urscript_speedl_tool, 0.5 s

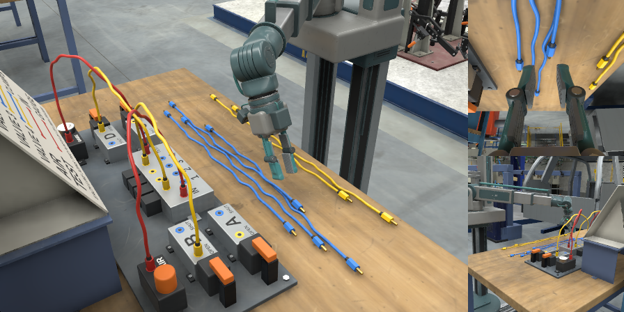R 88 548 771, 26 91 -33, 79 0 62, 25. Camera 633, -2 55 83, 100 3 0

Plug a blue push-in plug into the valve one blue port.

speedl(in_tool([0.000, 0.009, 0.005, 0.03, -0.02, 0.05]), a=5)
rq_move(189)
